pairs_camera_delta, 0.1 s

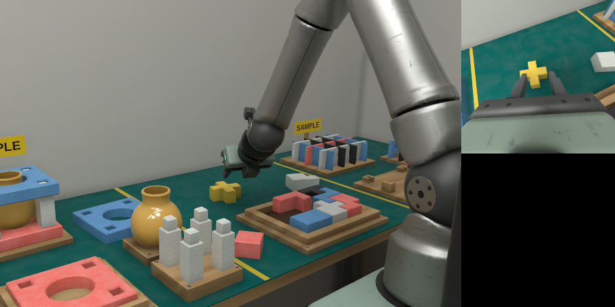R 15 45 1177, -25 39 89, 95 -7 30, 45. Base. Camera 440, 2 -96 -27

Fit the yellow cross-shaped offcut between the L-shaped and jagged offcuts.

position x=-13 y=+7 z=+10 rotation rx=-0.1 ry=-5.1 rz=-1.0 | base forward=+0 left=+0 turn_left=+0.0
